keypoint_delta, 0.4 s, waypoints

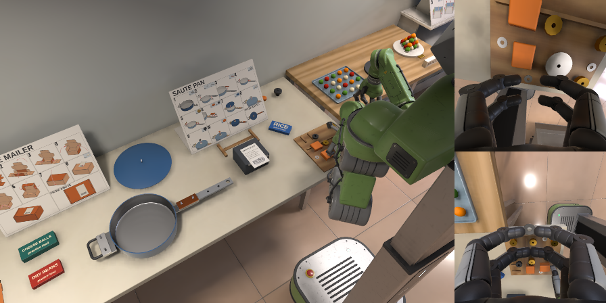R 568 1078 1132, 0 100 0, 49 0 -87, 12, tips 18 -15 130, 18 13 131, -18 6 129, -18 -6 129. L 437 1171 944, 0 100 1, 77 -1 64, 26, tips 19 21 130, 18 -21 130, -18 -21 131, -18 21 131. Base. Camera 2041, -3 77 64, 100 3 0

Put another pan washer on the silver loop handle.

R498502504506501489494501510t500503498i500495497m500497498r500503498 L498502504504499503497499497t500500500i500500500m500500500r500500500 B473500500
